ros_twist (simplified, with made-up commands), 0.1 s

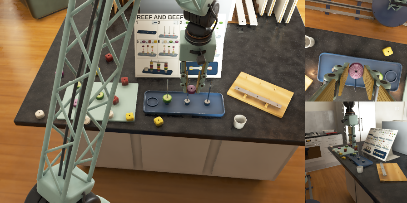R 583 -331 180, 0 -1 -100, -3 100 -1, 38. Camera -220 -251 1018, 65 6 -76, 9 -100 -1

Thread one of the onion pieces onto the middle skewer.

twist: {linear: {x: 0.139, y: 0.021, z: 0.066}, angular: {x: 0.00, y: 0.00, z: 0.00}}
gripper: {position: 0.034}
